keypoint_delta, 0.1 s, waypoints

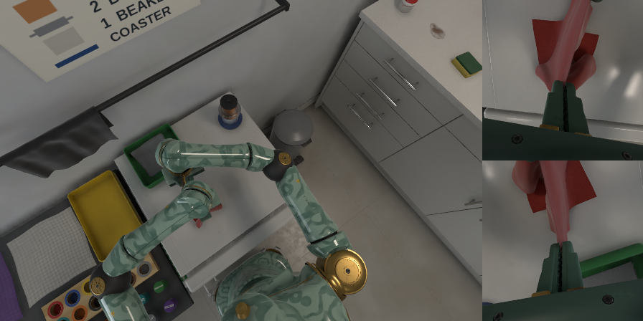R -166 816 194, 0 100 -7, -89 -4 -46, 2. L -118 815 101, -6 100 2, 88 5 47, 2. Base. Camera 1795, 0 95 31, 100 0 0

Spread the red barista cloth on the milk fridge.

R507499506482501493489499501 L496499502496501497486498498 B500500500
